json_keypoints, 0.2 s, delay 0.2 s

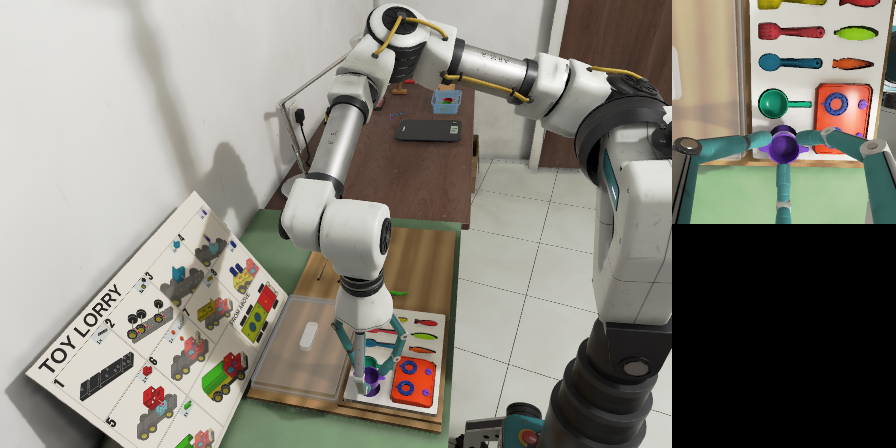R 400 170 61, 0 0 -100, -90 43 0, 30, tips 0 -21 199, 18 11 200, -19 10 200. Camera 255 610 699, 30 -76 -58, -95 -30 -9
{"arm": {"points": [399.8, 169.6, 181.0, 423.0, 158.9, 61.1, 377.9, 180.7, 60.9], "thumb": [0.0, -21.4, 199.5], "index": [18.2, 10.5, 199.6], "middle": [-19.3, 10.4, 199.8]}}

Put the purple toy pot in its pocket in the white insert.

{"arm": {"points": [401.3, 170.0, 159.6, 417.4, 162.4, 39.6, 385.7, 178.0, 39.6], "thumb": [0.0, -18.3, 198.7], "index": [14.3, 8.5, 198.6], "middle": [-13.3, 8.4, 197.8]}}
